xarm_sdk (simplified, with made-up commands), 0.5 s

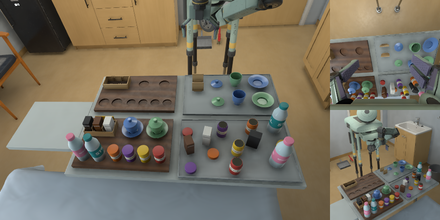R 572 -44 271, 0 0 -100, 0 100 0, 120. Base. Camera 1445 15 804, -63 -19 -76, -18 98 -10
arm.set_servo_cartesian([572.2, -43.9, 271.1, -180.0, 0.0, 179.9])
arm.set_gripper_position(849)
base.move(0.0, 0.0, 0.0)

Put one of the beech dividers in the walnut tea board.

arm.set_servo_cartesian([579.4, -43.6, 261.1, -180.0, 0.0, 190.2])
arm.set_gripper_position(566)
base.move(0.1, -0.2, 0.0)
